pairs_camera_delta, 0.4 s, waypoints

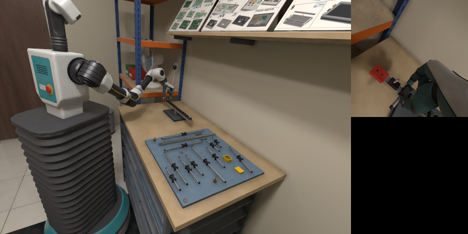R -66 -173 1359, -9 90 42, 81 -19 56, 15, tips 16 26 124, 15 69 125, 6 44 66, -10 41 59, -21 41 54. Base. Camera 542, 9 -90 -42

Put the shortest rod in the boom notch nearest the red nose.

position x=+13 y=+11 z=+18 rotation rx=+1.6 ry=-11.4 rz=-5.5 grip=-15 thumb thumb_x=+0 thumb_y=+5 thumb_z=-1 index index_x=+1 index_y=-6 index_z=-1 middle middle_x=+0 middle_y=+1 middle_z=-1 ring ring_x=+0 ring_y=+1 ring_z=-1 little little_x=+0 little_y=+0 little_z=-1 | base forward=+0 left=+0 turn_left=+0.0
